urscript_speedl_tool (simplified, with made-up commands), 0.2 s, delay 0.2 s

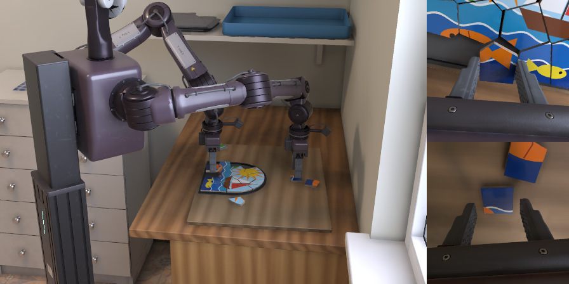R 275 833 1703, -1 100 0, 1 0 -100, 51. L -4 825 1729, 0 100 0, 2 0 -100, 42. Base. Camera 883, 0 39 92, 100 0 0

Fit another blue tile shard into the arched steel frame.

right: speedl(in_tool([0.000, 0.000, 0.000, 0.00, 0.00, 0.00]), a=5)
right: rq_move(136)
left: speedl(in_tool([0.000, 0.000, 0.000, 0.00, 0.00, 0.00]), a=5)
left: rq_move(183)
set_base([0.000, 0.000, 0.00])
